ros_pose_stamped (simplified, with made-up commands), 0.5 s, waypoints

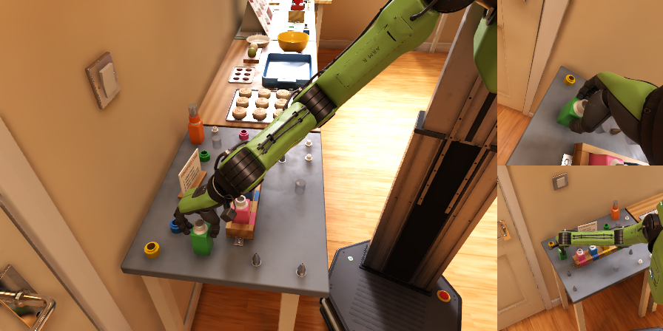R 472 -508 70, 0 0 -100, 21 -98 0, 47, tips 15 15 124, 24 77 125, 6 78 125, -10 41 66. Base. Camera 817 -185 657, -66 -37 -65, -47 88 -2
pose: {position: {x: 0.4725, y: -0.5080, z: 0.0700}, orientation: {x: -0.994, y: -0.105, z: 0.002, w: 0.001}}
gripper: {position: 0.0472}
thumb: {thumb_x: 0.0151, thumb_y: 0.0150, thumb_z: 0.1242}
index: {index_x: 0.0236, index_y: 0.0768, index_z: 0.1252}
middle: {middle_x: 0.0063, middle_y: 0.0776, middle_z: 0.1250}
ring: {ring_x: -0.0100, ring_y: 0.0406, ring_z: 0.0662}
base: {forward: 0.0000, left: 0.0000, turn_left: 0.000}

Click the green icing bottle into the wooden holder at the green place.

pose: {position: {x: 0.4731, y: -0.5080, z: 0.0674}, orientation: {x: -0.995, y: -0.104, z: 0.001, w: 0.001}}
gripper: {position: 0.0360}
thumb: {thumb_x: 0.0151, thumb_y: 0.0167, thumb_z: 0.1242}
index: {index_x: 0.0236, index_y: 0.0669, index_z: 0.1252}
middle: {middle_x: 0.0062, middle_y: 0.0719, middle_z: 0.1251}
ring: {ring_x: -0.0099, ring_y: 0.0406, ring_z: 0.0663}
base: {forward: 0.0000, left: 0.0000, turn_left: 0.001}
